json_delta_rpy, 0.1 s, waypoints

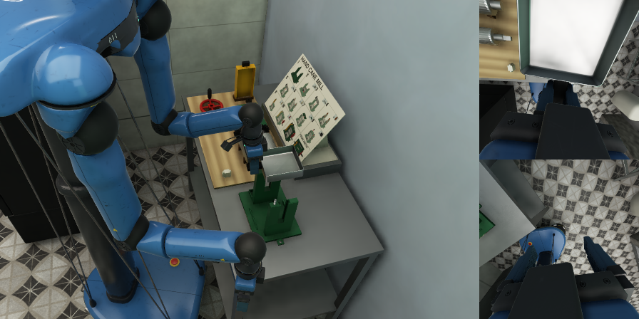R 422 -265 222, 0 0 -100, 0 -100 0, 94. L 404 139 277, 11 -3 -99, 29 -95 7, 23. Base. Camera 404 -734 1253, -4 68 -73, 99 12 6

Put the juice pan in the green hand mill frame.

{"right": {"position": {"x": 0.2, "y": -0.1, "z": -0.1}}, "left": {"position": {"x": 3.7, "y": -30.4, "z": -32.2}, "rotation": {"roll": 0.2, "pitch": 5.4, "yaw": 5.0}, "grip": 0.00}}
